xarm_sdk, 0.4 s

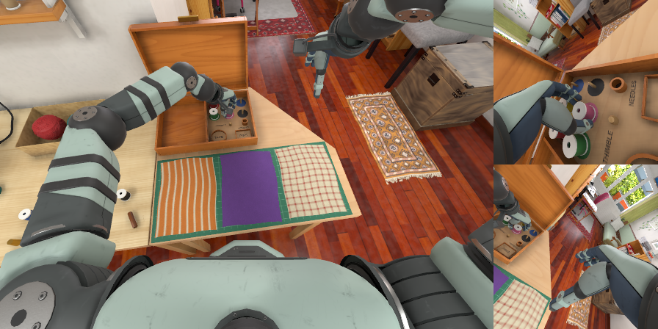R 489 -146 1067, 0 0 -100, 100 0 0, 81, tips 13 -10 103, 18 89 104, 3 90 105, -11 90 102. L 649 68 793, 1 0 -100, -89 46 0, 39, tips 13 -13 105, 20 -65 106, 5 -65 106, -8 -34 53. Base. Head 0 62. Camera 119 0 1362, 47 0 -89, 0 -100 0
right.set_servo_cartesian([489.3, -145.5, 1066.9, -179.9, 0.0, 90.0])
right.set_gripper_position(850)
right.move_thumb(12.5, -10.3, 103.3)
right.move_index(17.8, 89.0, 104.3)
right.move_middle(3.3, 89.6, 105.3)
right.move_ring(-10.6, 89.9, 102.2)
left.set_servo_cartesian([648.8, 67.8, 793.4, -179.7, 0.3, -117.2])
left.set_gripper_position(411)
left.move_thumb(12.5, -13.1, 104.6)
left.move_index(20.4, -64.7, 105.6)
left.move_middle(5.2, -64.7, 106.0)
left.move_ring(-8.2, -33.6, 52.8)
base.move(0.0, 0.0, 0.0)
head.move(-0.1, 62.1)

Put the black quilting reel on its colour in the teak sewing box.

right.set_servo_cartesian([489.3, -145.4, 1066.9, -180.0, 0.0, 90.0])
left.set_servo_cartesian([647.6, 68.6, 799.0, -179.7, 0.3, -117.2])
left.set_gripper_position(417)
left.move_thumb(12.4, -13.1, 104.5)
left.move_index(20.4, -64.9, 105.6)
left.move_middle(5.2, -65.0, 105.0)
left.move_ring(-8.2, -33.8, 55.0)
base.move(0.1, -0.1, 0.0)
